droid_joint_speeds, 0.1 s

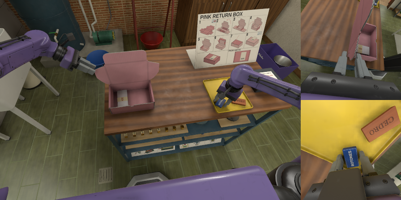R joints 76 76 81 94 -72 -81 90, 468 -444 840, 0 0 -100, -74 -67 0, 47. L joints 106 26 38 50 25 -86 110, 641 188 999, -5 -71 -71, -99 -2 10, 24. Torso joints 787. Base. Head -9 57. Camera 119 -10 1489, 53 -8 -84, -15 -99 0

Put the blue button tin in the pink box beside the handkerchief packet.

[0.01, 0.03, 0.00, 0.04, 0.00, -0.02, 0.02, 0.93, -0.01, 0.00, 0.00, -0.01, 0.00, -0.01, 0.00, 0.74, 0.000, 0.000, 0.000, 0.00, 0.00, 0.00]
